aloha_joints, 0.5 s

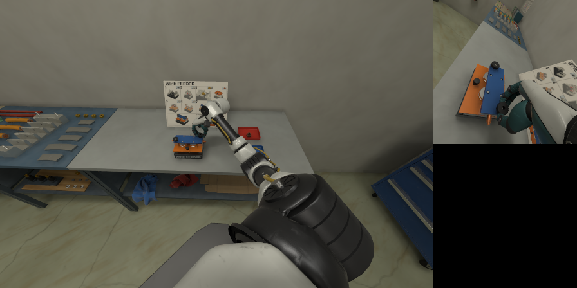R joints 27 33 86 48 -80 -26, 544 -393 116, 0 0 -100, 90 43 0, 21, tips 15 29 124, 24 65 125, 7 64 125, -10 42 56, -22 41 52. Torso joints 432. Base. Head -43 47. Camera 52 -59 675, 50 -46 -73, -68 -74 0
[0.470, 0.576, 1.507, 0.845, -1.398, -0.449, 0.22, 0.015, 0.029, 0.124, 0.024, 0.065, 0.125, 0.007, 0.064, 0.125, -0.010, 0.042, 0.056, -0.022, 0.041, 0.052, 0.432, 0.000, 0.000, 0.000, -0.744, 0.820]

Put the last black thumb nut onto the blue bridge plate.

[0.467, 0.578, 1.508, 0.847, -1.395, -0.449, 0.32, 0.015, 0.023, 0.124, 0.024, 0.071, 0.125, 0.007, 0.069, 0.125, -0.010, 0.041, 0.056, -0.022, 0.041, 0.052, 0.432, 0.000, 0.000, 0.000, -0.743, 0.820]
